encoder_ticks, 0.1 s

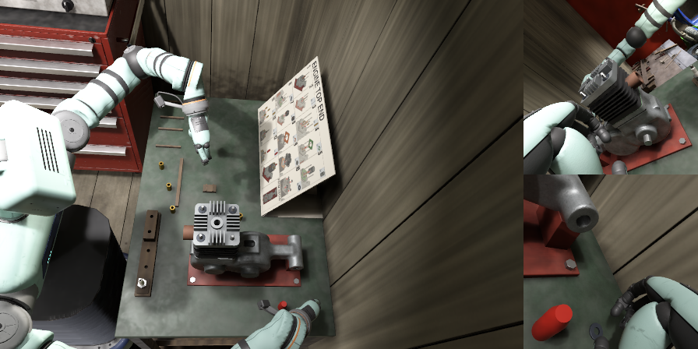R joints 88 44 -53 59 94 -66 17, 751 -151 804, 2 3 -100, 85 53 3, 17, tips 14 19 91, 14 60 92, 6 37 62. L joints 65 81 -11 119 139 -84 14, 473 189 1003, 8 -20 -98, -37 90 -21, 15, tips 14 -20 90, 14 -58 91, 6 -36 62. Torso joints 109. Base. Camera 512 -331 1797, 12 51 -85, 99 -2 13
3050,2544,1445,2717,3112,1300,2239,17,14,19,91,14,60,92,6,37,62,2791,2972,1922,3399,3625,1087,2202,15,14,-20,90,14,-58,91,6,-36,62,109,0,0,2048

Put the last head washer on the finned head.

3058,2521,1439,2679,3091,1314,2237,17,14,19,91,14,60,92,6,37,62,2790,2971,1923,3399,3625,1088,2202,15,14,-20,90,14,-58,91,6,-37,62,109,0,0,2048
